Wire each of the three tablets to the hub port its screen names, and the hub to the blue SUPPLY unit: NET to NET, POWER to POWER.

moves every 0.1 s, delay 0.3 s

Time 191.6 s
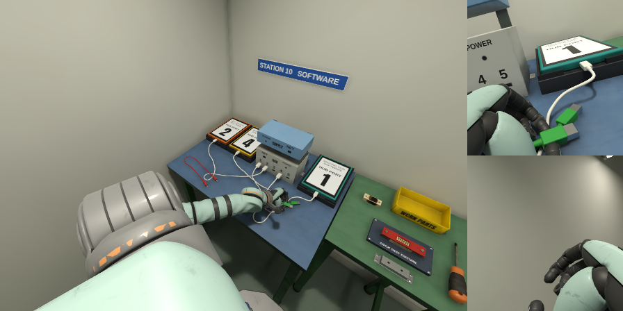C543 R627603253544553572586452483014t514521591i514558591m505536563e585603152 L548666359555583488457516411005t515476591i516454592m506463561e447618317 E555542

L499485499m500500497
L500489499
hold
Lm500500498
hold
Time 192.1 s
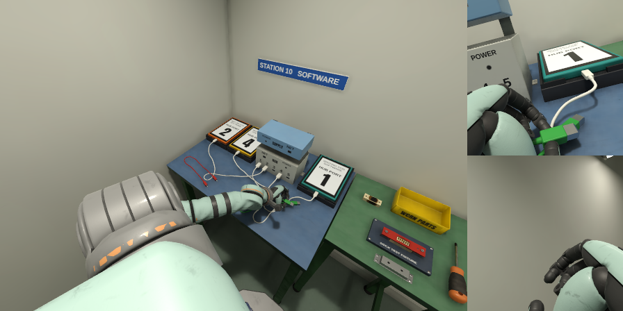C543 R627603253544553572586452483014t514521591i514558591m505536563e585603152 L548662359555583488457516411004t514474591i516453593m506463557e445617317 E555542

L499498500
L496493502500498500500m500499498
L494488505499494500500
L492487506498490500500
L491488507498488500500
L489488509498486499500e502509483
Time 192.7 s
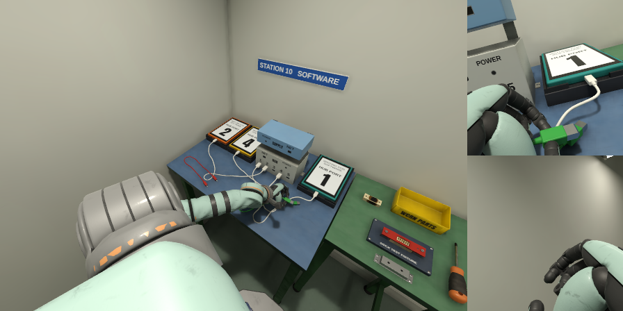C543 R627603253544553572586452483014t514521591i514558591m505536563e585603152 L547659360556583490461515409004t514474591i516453594m506462553e445617316 E555542

L487488510498484499500e504510481
L485489510498482499500e507510479
L485490511498482499500e509510479
L484491511498483499500
L484492512498483498500
